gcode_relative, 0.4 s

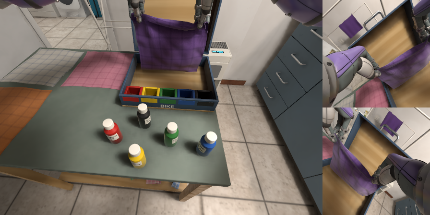R 668 -69 222, 18 5 -98, 94 27 19, 0, tips 15 37 126, 20 52 126, 4 51 126, -13 47 122. L 669 116 232, 19 -2 -98, -98 10 -19, 0, tips 15 -36 125, 21 -51 126, 5 -50 125, -12 -47 121. Base. Head 5 52. Camera 190 7 392, 61 5 -79, 9 -100 0

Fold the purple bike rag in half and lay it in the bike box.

T1 G91 G1 X-6.1 Y-0.5 Z5.3
T2 G91 G1 X-2.7 Y-0.1 Z0.1
